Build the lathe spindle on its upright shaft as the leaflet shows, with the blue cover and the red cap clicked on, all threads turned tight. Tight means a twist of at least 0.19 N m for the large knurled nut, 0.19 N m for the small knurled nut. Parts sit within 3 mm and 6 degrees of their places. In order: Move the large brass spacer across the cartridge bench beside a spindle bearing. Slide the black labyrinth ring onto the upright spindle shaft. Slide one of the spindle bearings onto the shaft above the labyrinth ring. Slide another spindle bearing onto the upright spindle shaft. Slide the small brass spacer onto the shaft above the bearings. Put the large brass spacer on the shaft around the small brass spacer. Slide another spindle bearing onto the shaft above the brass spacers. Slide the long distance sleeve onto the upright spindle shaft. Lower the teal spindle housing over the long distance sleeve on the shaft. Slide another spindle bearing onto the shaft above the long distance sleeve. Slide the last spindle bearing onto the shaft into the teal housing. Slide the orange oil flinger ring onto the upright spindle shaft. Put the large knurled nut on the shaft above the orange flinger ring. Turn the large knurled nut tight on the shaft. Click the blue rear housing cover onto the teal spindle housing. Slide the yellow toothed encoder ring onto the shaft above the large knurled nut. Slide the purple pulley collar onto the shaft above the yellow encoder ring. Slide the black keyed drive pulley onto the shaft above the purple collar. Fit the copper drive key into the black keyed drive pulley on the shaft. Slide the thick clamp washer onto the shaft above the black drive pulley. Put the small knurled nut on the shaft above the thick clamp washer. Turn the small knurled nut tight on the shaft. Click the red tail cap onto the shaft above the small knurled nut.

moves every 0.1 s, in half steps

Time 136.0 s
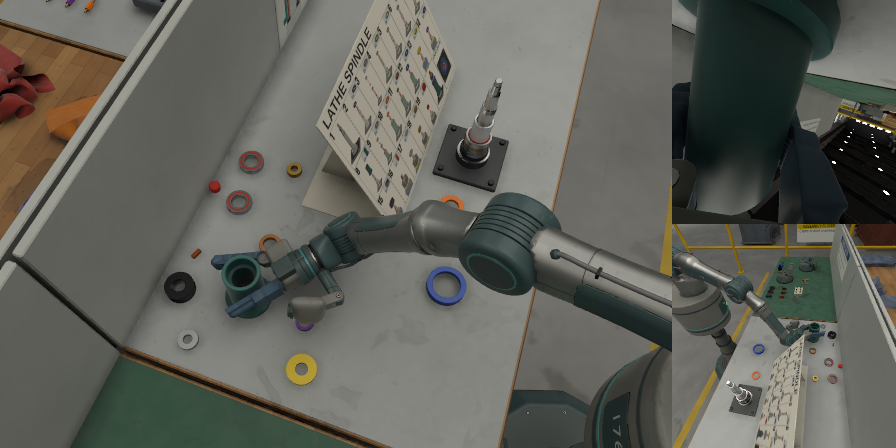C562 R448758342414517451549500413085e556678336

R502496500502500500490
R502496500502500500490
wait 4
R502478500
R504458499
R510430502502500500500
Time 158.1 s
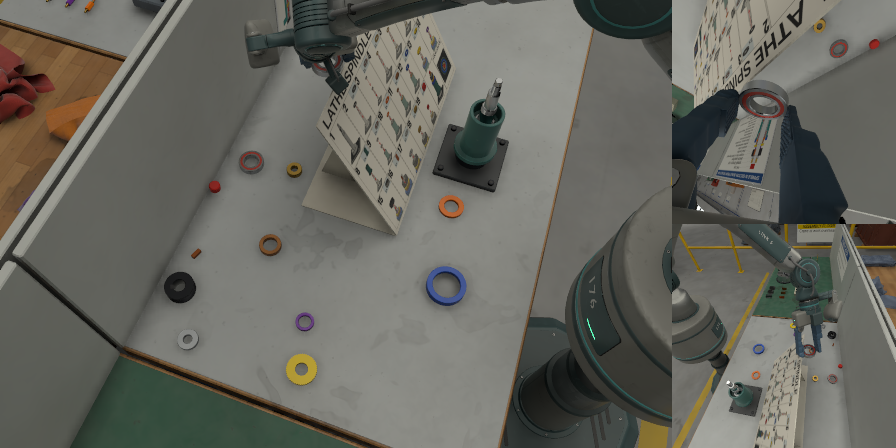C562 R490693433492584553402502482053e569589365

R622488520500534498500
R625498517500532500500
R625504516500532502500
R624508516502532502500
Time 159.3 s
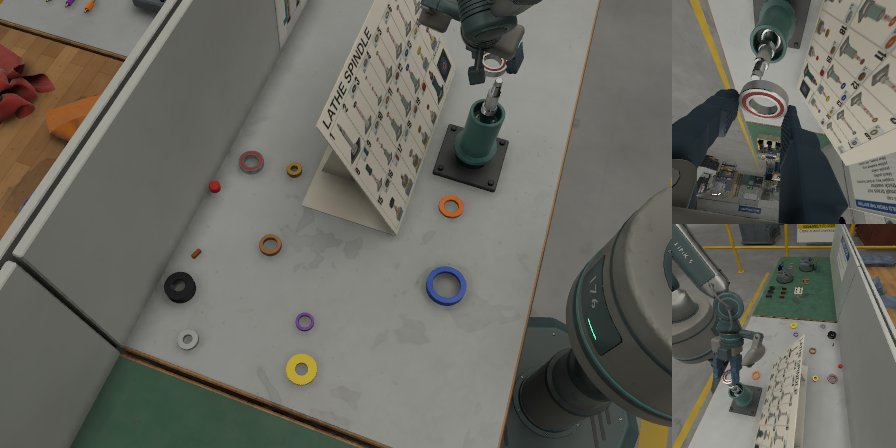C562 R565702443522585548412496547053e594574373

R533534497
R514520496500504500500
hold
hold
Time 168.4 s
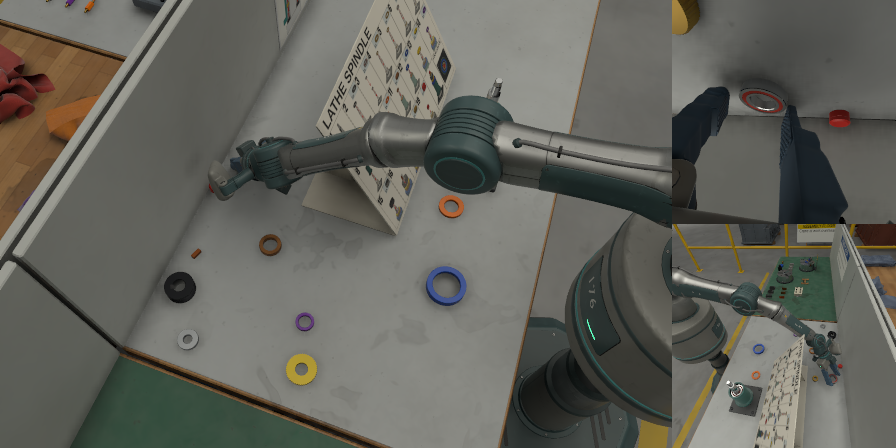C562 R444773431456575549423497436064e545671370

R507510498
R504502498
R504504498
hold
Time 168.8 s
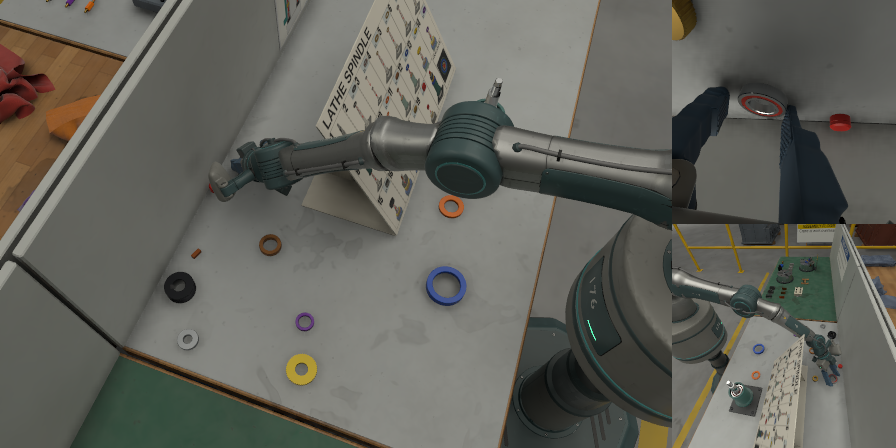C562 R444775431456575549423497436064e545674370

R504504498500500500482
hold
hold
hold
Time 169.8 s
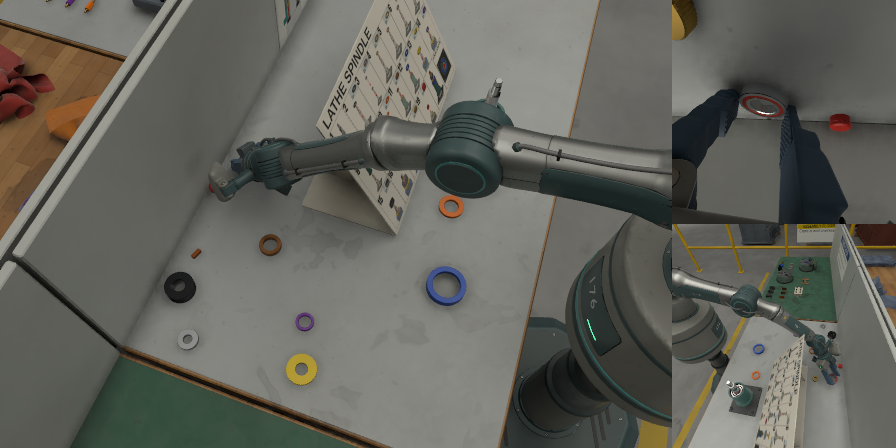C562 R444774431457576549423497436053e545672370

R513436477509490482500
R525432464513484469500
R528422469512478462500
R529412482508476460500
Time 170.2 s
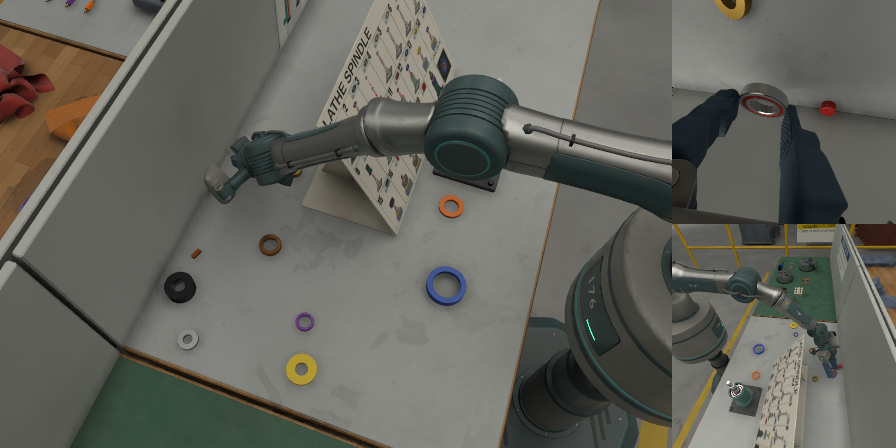C562 R447760426466579551433517428053e543655367

R527398497502474466500
R525390510495474473500
R526386521490474482500
R530388523488472485500
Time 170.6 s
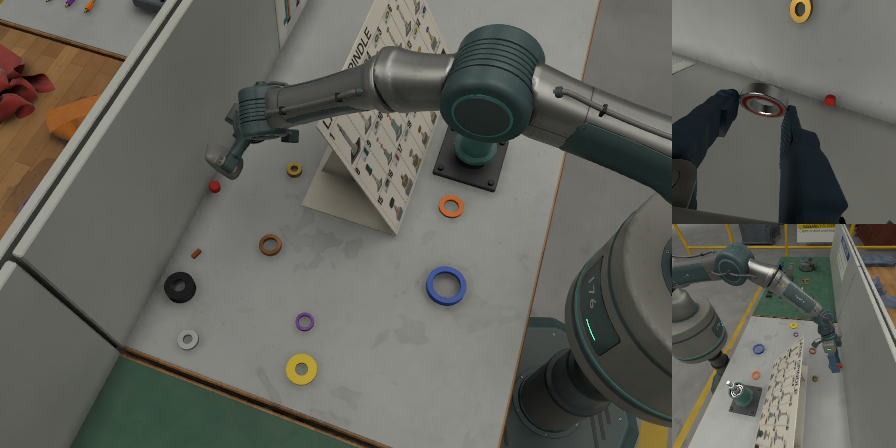C562 R452739428472586544452527416053e546634370

R536392522488472489500
R544396519487472491500
R557404516486470493500
R566410514485468495500
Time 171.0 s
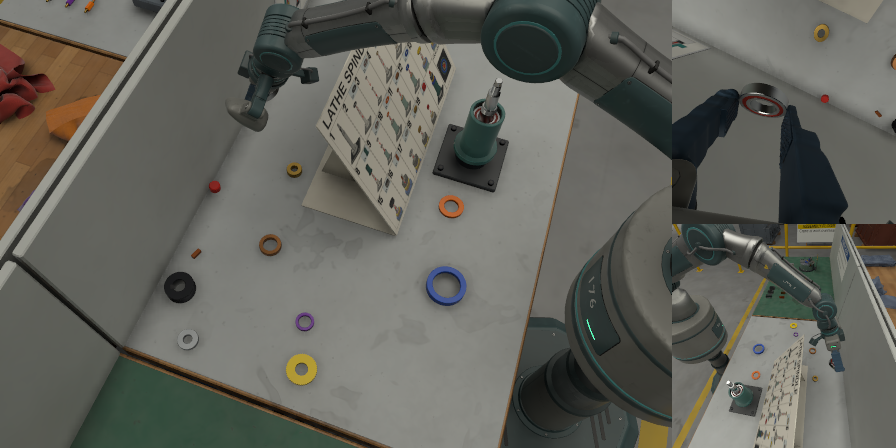C562 R461717432470591530474522406053e556614375

R576418512485468496500
R585424508486468495500
R592432506486468499500
R600438504486466500500
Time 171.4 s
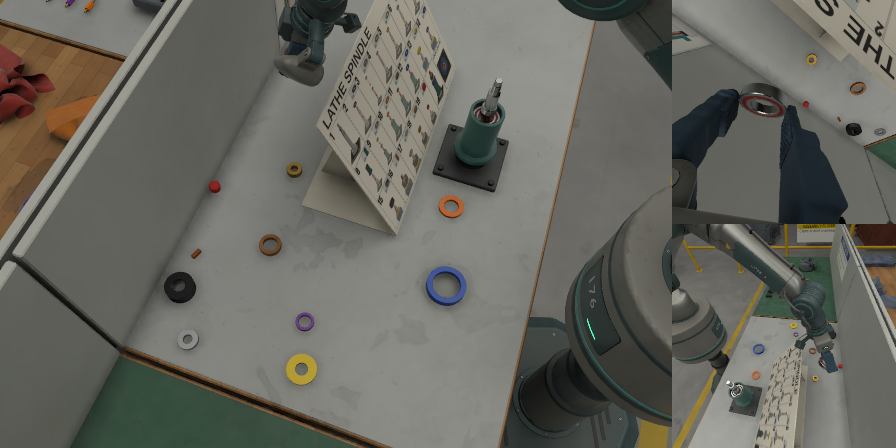C562 R476704434467593515494514401053e570597380

R608446503488466501500
R614452501488466503500
R620462497487466504500
R623472496487466506500
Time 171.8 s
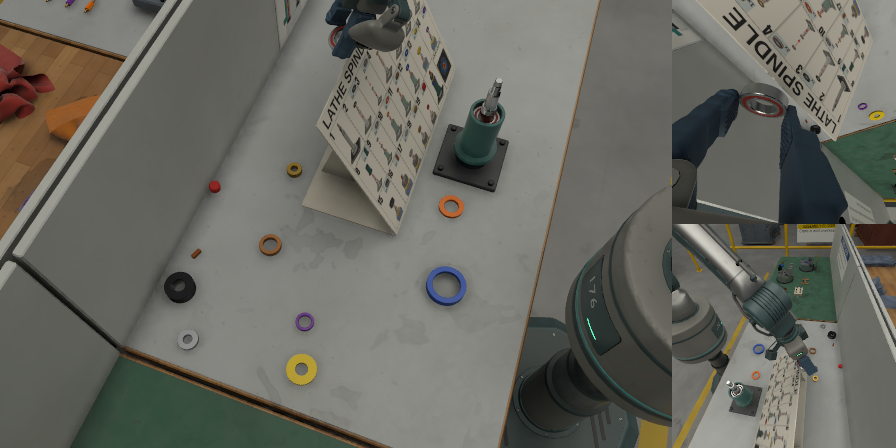C562 R503693435463593496522505403053e586584382

R625486495486468507500
R626496493485468508500
R624504491486468510500
R625510491487470512500
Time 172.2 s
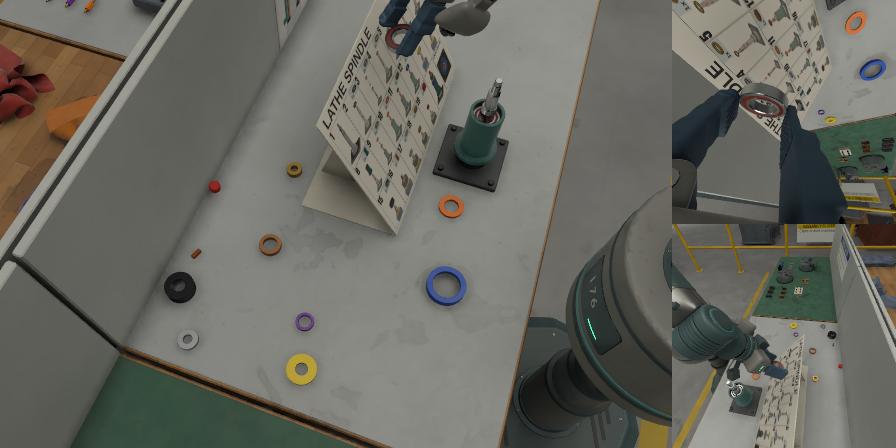C562 R529692434460589478545498411053e600579387

R625516488488470512500
R624518488486470513500
R623520489487470513500
R620524488488470514500
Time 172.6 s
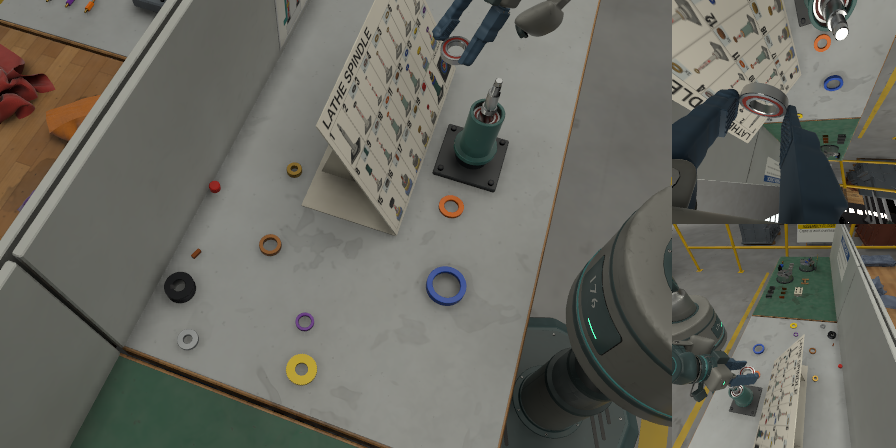C562 R555697432458582461563496423053e611580394

R608528488491474513500
R590532488491478511500
R563536490493484507500
R538534493497490506500
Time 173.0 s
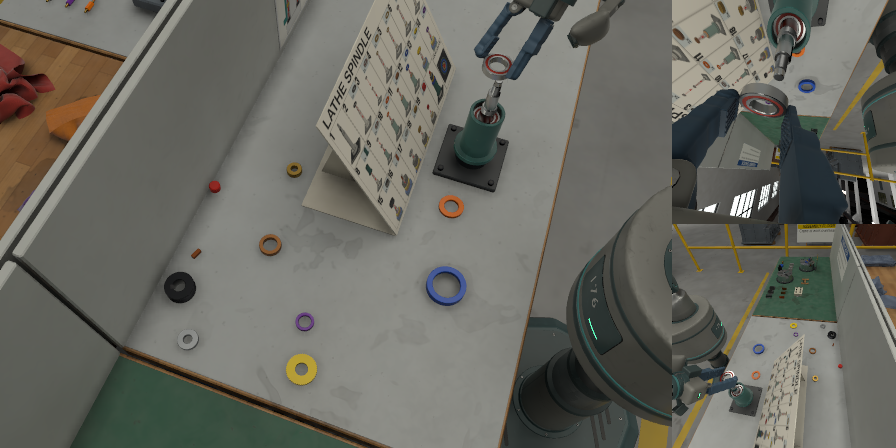C562 R574704430459576449575497434053e618585403

R517520495
hold
hold
hold
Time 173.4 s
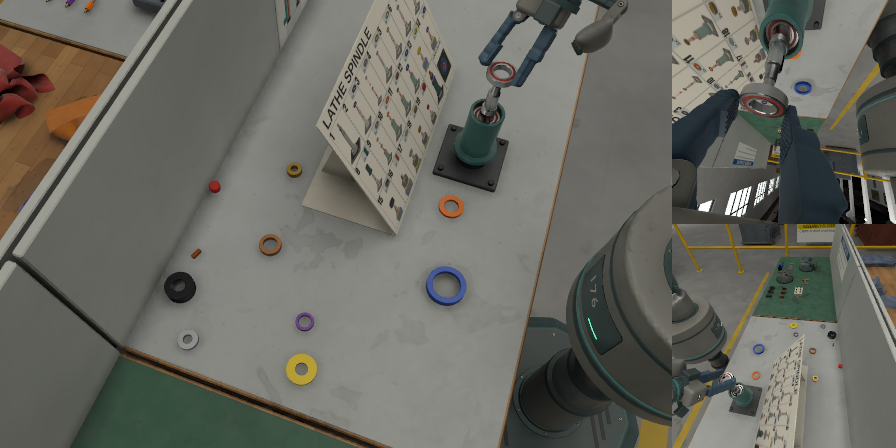C562 R576707430459575448577497436053e619586405

hold
hold
R501498499
R500498500
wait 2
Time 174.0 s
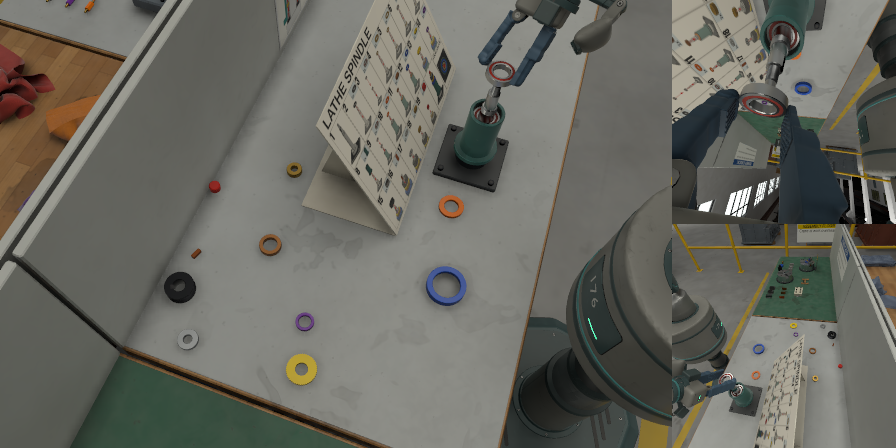C562 R576707430459575448576497436053e619587405

hold
R503512497
R504530499
R504546499
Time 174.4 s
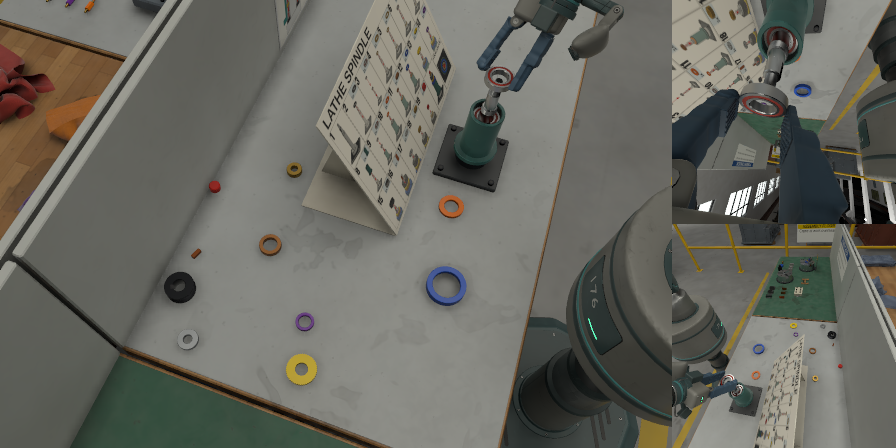C562 R576712430459575448577497436053e618589407

R504552499
R503552497
R503548497
R503540497
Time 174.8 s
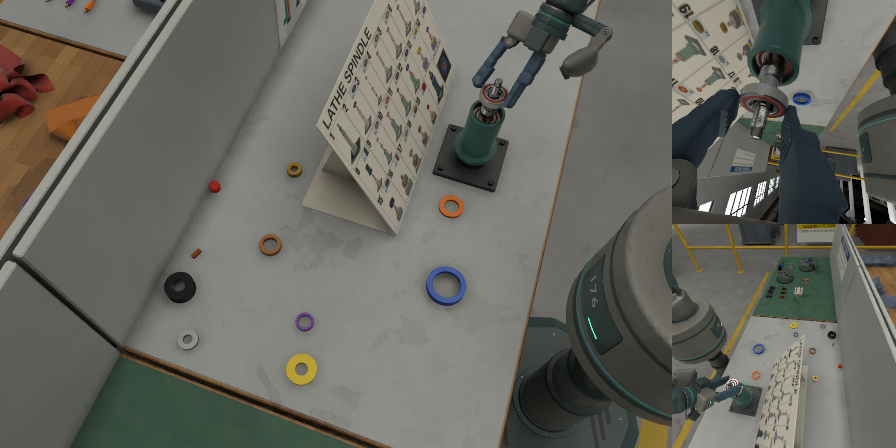C562 R576722430459575448577497436053e617596413

R503532497
R501524499
R501520499
R503520497
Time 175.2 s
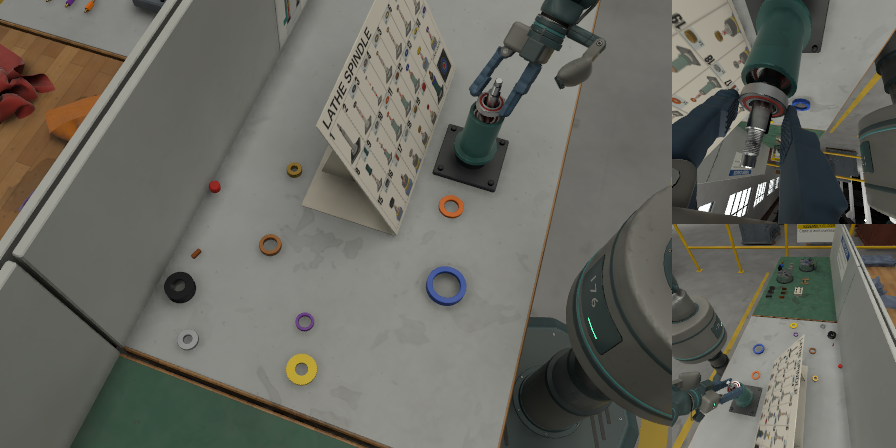C562 R576729430459575448577497436053e616601415

R502520496
R503514497
R503508497500500500510
R503504497
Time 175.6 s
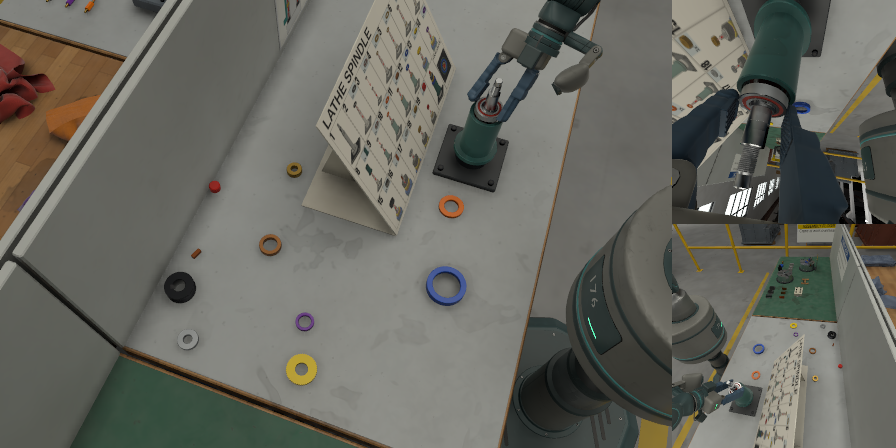C562 R576733430459575448576498436053e616603417

hold
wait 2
R504498496
R506498495
hold
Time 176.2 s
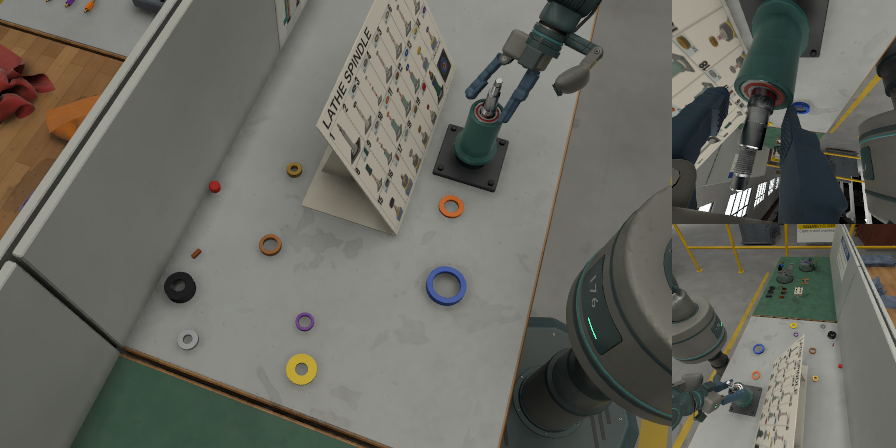C562 R577733430459575448576497436064e616603417

hold
hold
R510480507
R519458518
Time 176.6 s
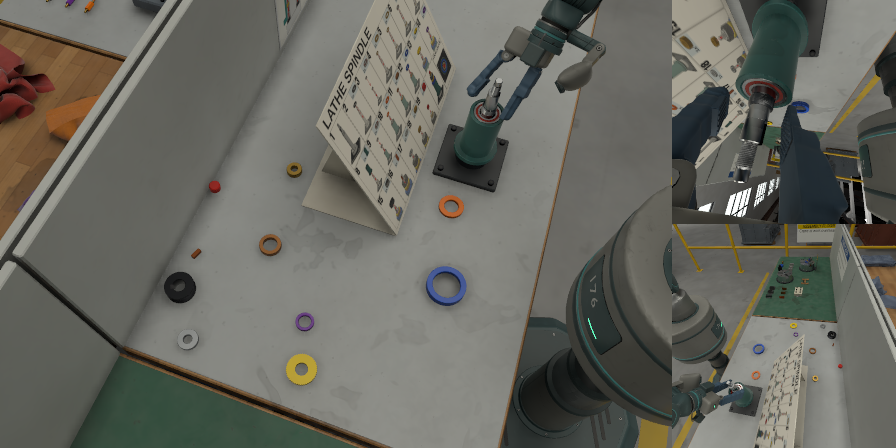C562 R578731431459575448576497435064e617603417

R527438527503498500500
R530426530507494499500
R522412515513482496500
R508410491519470494500
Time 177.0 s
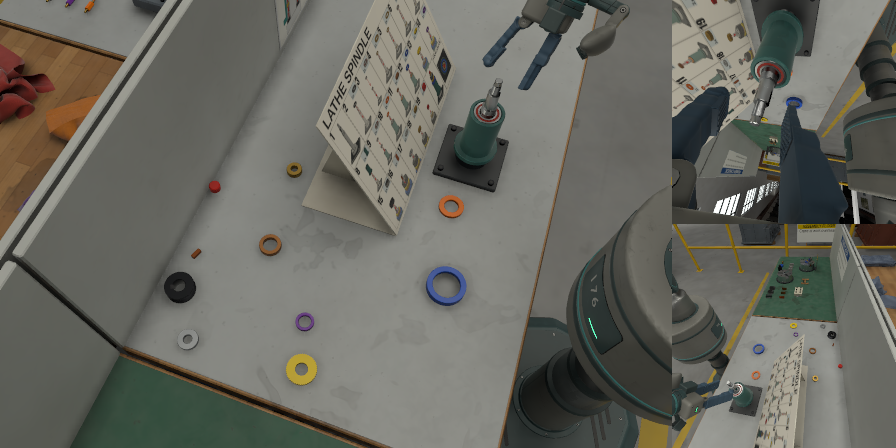C562 R583717436463578450580500440064e621592411

R478438454521462491500
R454478425518458491500
R443522419514458488500
R447554427512460488500
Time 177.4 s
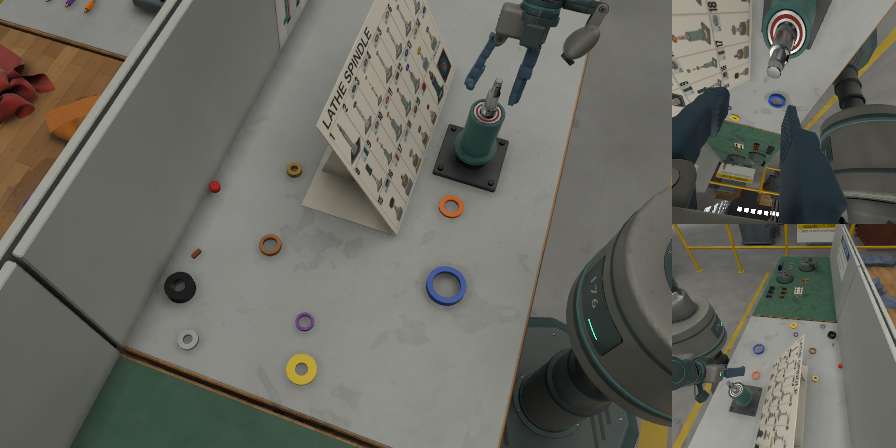C562 R575711423484587454594500467064e610583398

R453574434511464490500
R459582439510466491500
R468586440511470493500
R474590442509474494500
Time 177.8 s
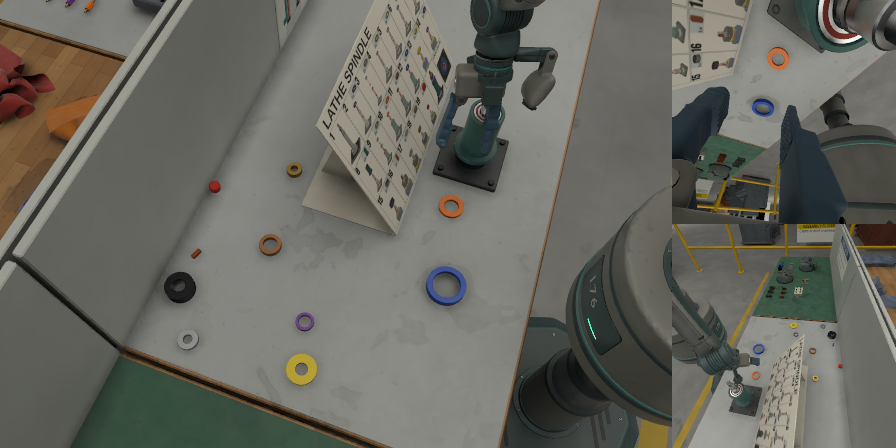C562 R565729410502591459600494492064e593590396

R485592443507478495500
R494596448506480496500
R506600460504482496500
R516602478502484498500
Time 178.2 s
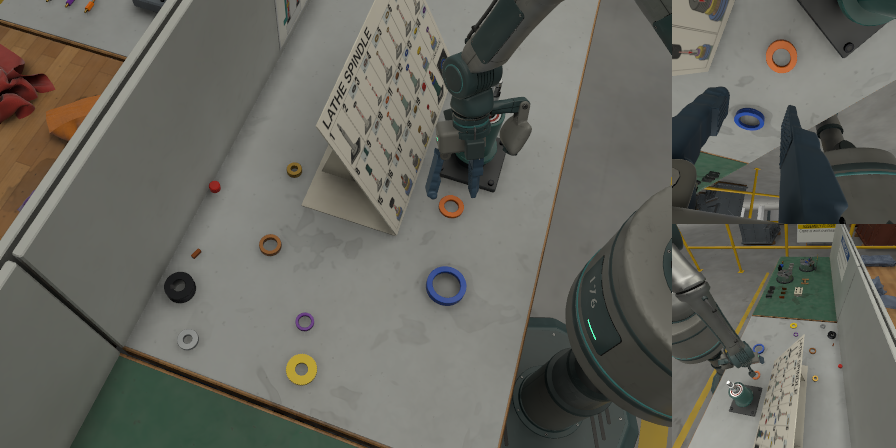C562 R563754399513592464599489509064e579604397

R522594502502486500500
R525578517500490502500
R519560517500494502500
R511544509
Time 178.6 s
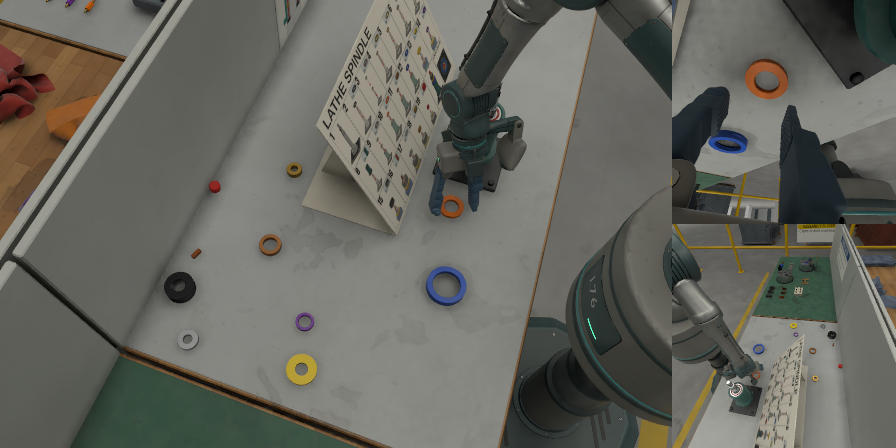C562 R567769401515592464598490516064e575620404

R504522502502498500500
hold
hold
hold
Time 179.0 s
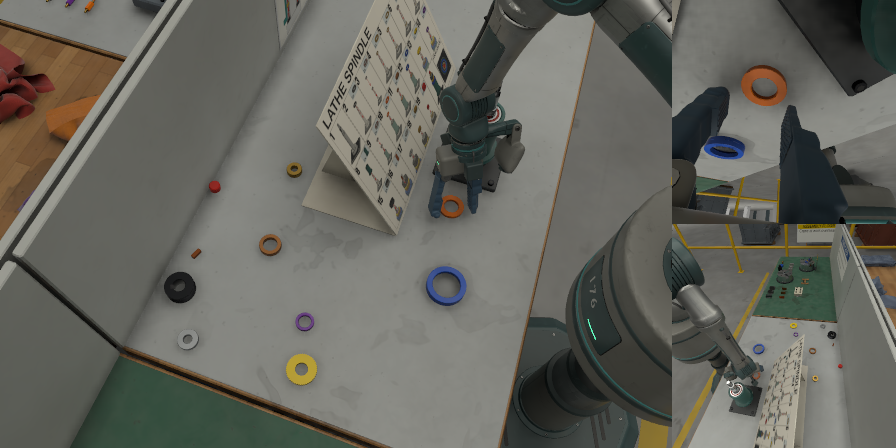C562 R567772402516592465598490517064e575622405

R499502506
R495508514
R497516510
R500522502
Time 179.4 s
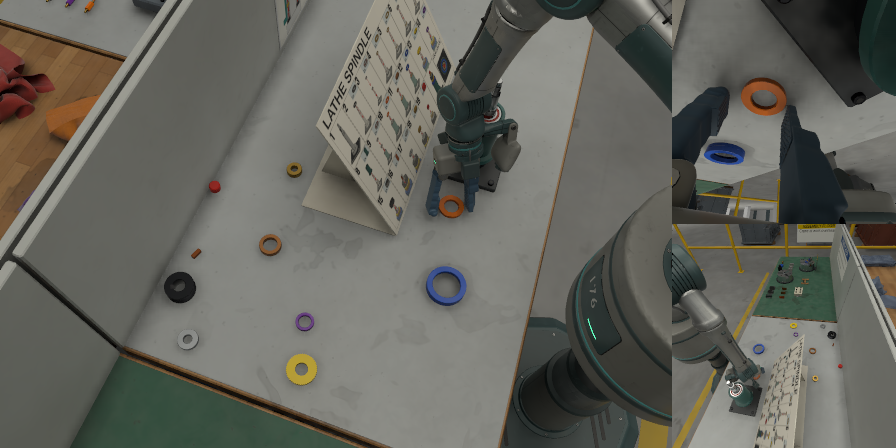C562 R567775404516592465598490517064e575625406

R502516498
hold
R502504498500500500480
hold
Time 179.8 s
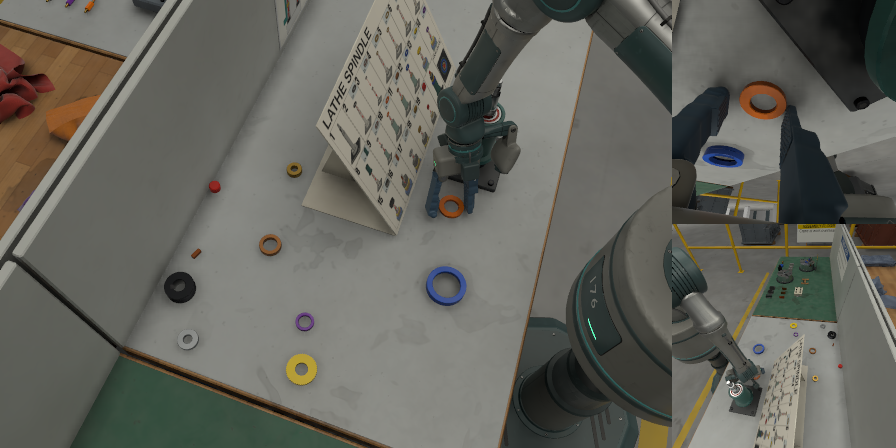C562 R567776404515592465598490517063e575627407

hold
hold
hold
hold
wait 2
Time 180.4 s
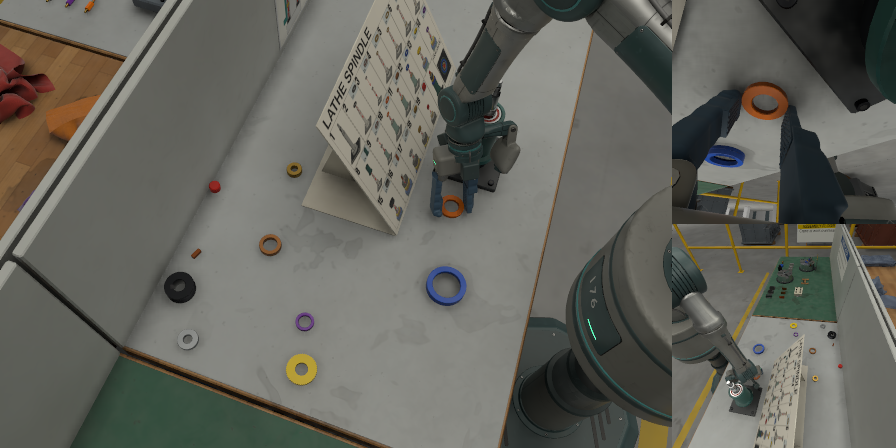C562 R566776404514592465598492517051e575627407

R505482494
R503458492500502496500
R492432479502504496500
R487418469502506496500
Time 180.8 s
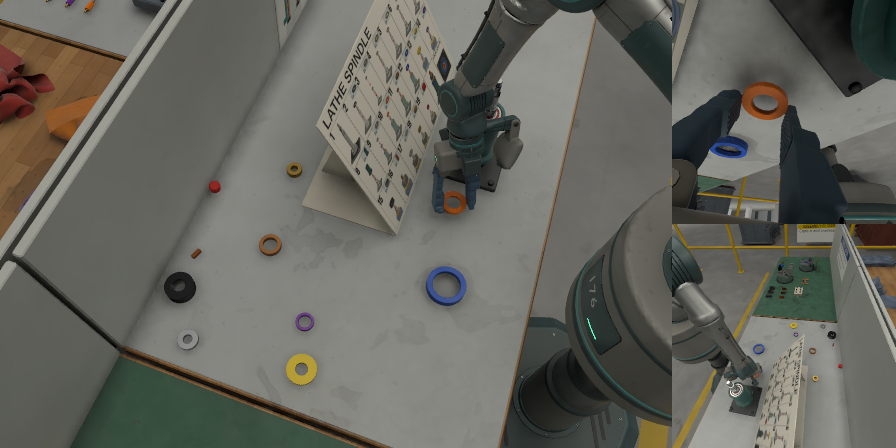C562 R566768402515592465598489515051e575619403

R491402485500508498500
R501392514498510500500
R510388535498512500500
R513388540498514500500
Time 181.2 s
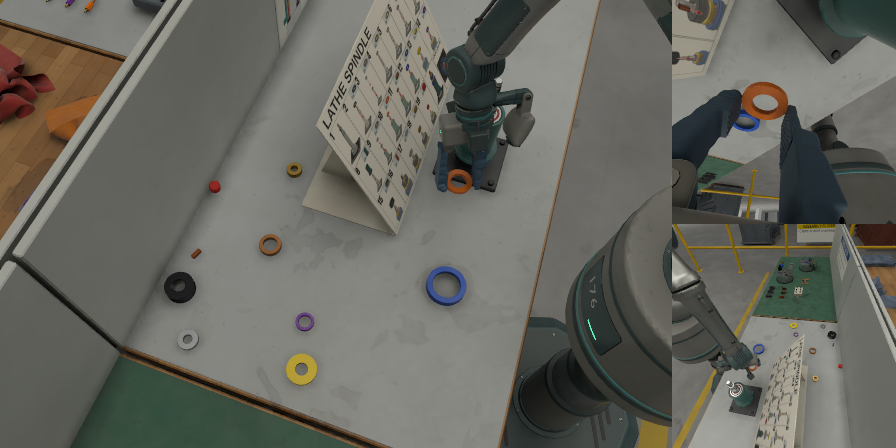C562 R565746404513593465599489508051e582601397

R514388540498512500500
R513390542498512500500
R516390545498514500500
R519392549498514502500
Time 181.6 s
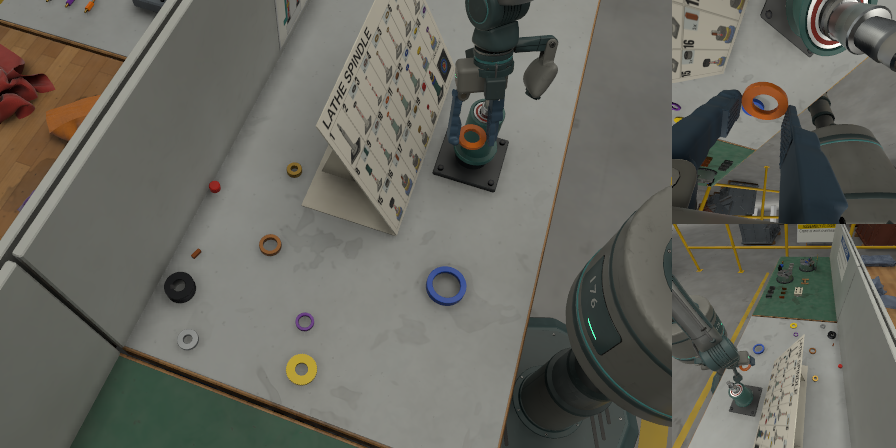C562 R568723413509592463599489498051e594587393

R525398554500514502500
R533410561500516500500
R541440565500516500500
R545474563500514500500
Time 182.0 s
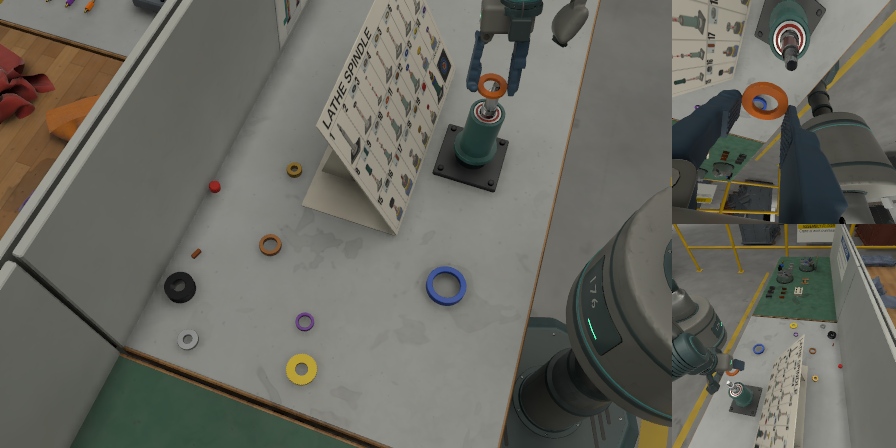C562 R573706424504593462599490488051e605580391

R533508544500510498500
R519526522
R508522506
hold
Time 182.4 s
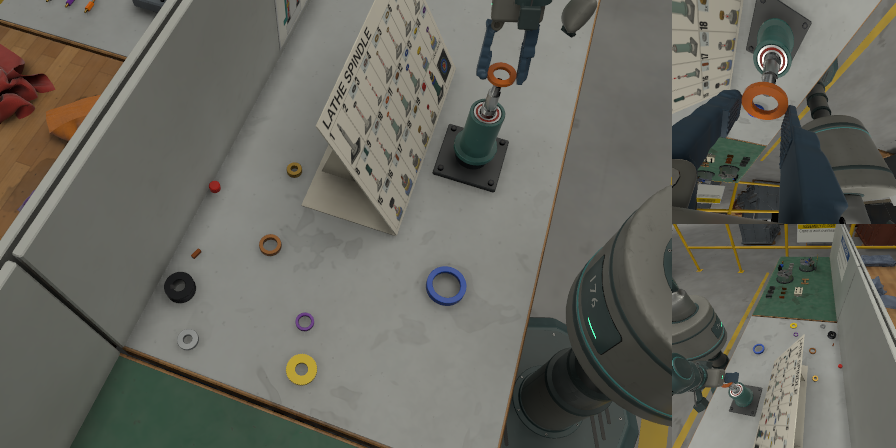C562 R579708432503592462598489482051e607583397

R503498497
hold
R502500500
R502514500
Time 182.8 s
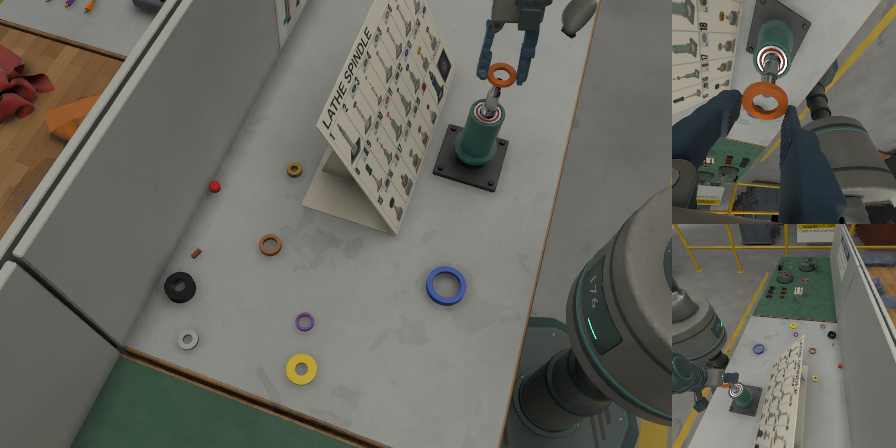C562 R579709432503592462598490482051e607583397

R503528497
R503544497
R502552500
R501556498
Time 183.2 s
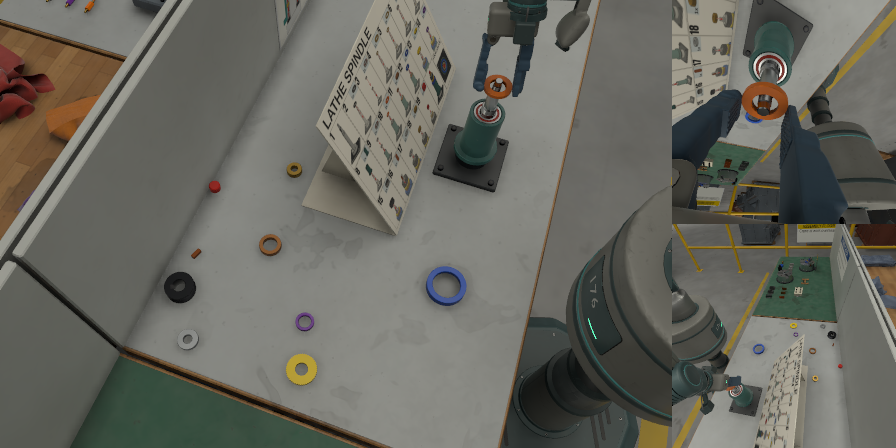C562 R579718432503592462598489482051e605588401

R501550498
R503540497
R503532497
R503526497
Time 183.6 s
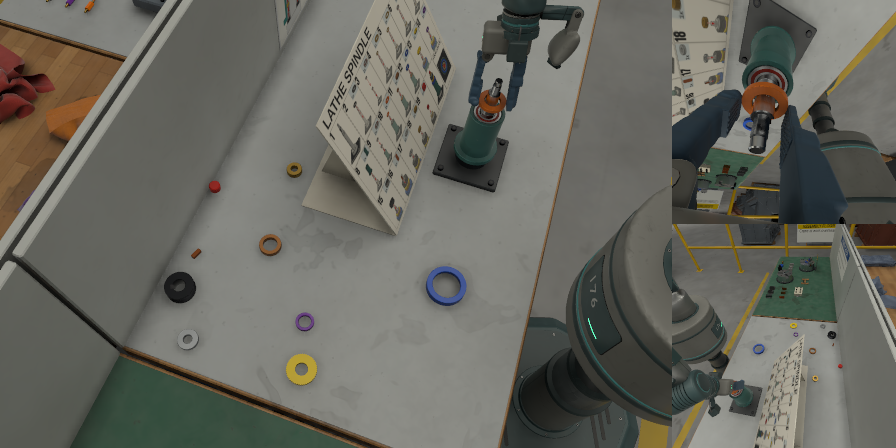C562 R579727433503592462598489482051e603594405

R501522498
R502520500
R503520497
R503514497
